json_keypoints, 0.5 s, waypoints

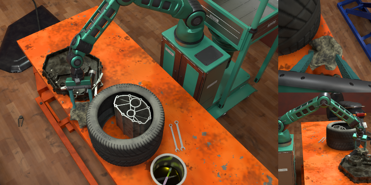R 1005 -75 67, 19 34 -92, 84 -54 -3, 84. Camera 1283 807 1395, -35 -47 -81, -80 60 1
{"arm": {"points": [982.0, -116.0, 177.0, 961.1, -46.5, 68.2, 1048.4, -102.9, 65.1]}}

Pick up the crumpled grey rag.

{"arm": {"points": [989.3, -99.9, 134.2, 972.7, -33.2, 25.2, 1051.7, -84.1, 22.6]}}
